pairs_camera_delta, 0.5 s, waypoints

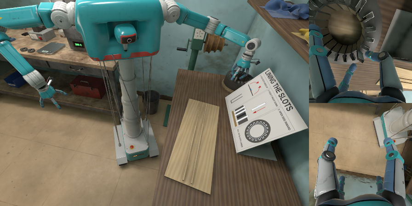R -640 -19 961, -8 51 86, 66 67 -34, 126, tips 0 -73 123, 72 0 123, 0 72 123, -72 0 123. L 570 -185 1034, -8 75 65, 69 51 -51, 33, tips 0 24 123, 96 0 108, 0 -23 123, -96 0 108. Base. Camera 1605, 3 -71 -71

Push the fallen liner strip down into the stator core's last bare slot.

R: position x=+0 y=+0 z=+0 thumb thumb_x=+0 thumb_y=+0 thumb_z=+0 index index_x=+0 index_y=+0 index_z=+0 middle middle_x=+0 middle_y=+0 middle_z=+0 ring ring_x=+0 ring_y=+0 ring_z=+0 | L: position x=-12 y=-20 z=-3 rotation rx=+8.0 ry=-0.9 rz=+9.5 grip=-1 thumb thumb_x=+0 thumb_y=+0 thumb_z=+0 index index_x=+0 index_y=+0 index_z=+0 middle middle_x=+0 middle_y=+1 middle_z=+0 ring ring_x=+1 ring_y=+0 ring_z=+0 | base forward=+0 left=+0 turn_left=+0.0
